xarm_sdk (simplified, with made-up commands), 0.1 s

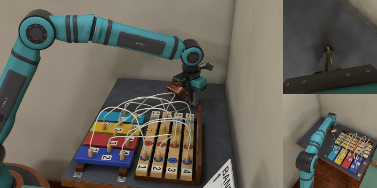R 853 -326 15, 17 3 -99, 18 -98 0, 13. Base. Camera 45 -1278 642, 46 78 -43, 86 -51 0
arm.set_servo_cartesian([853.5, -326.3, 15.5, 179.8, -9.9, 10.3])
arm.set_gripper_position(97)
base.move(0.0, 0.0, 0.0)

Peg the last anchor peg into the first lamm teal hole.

arm.set_servo_cartesian([853.6, -326.7, 33.7, 179.7, -10.0, 10.4])
arm.set_gripper_position(0)
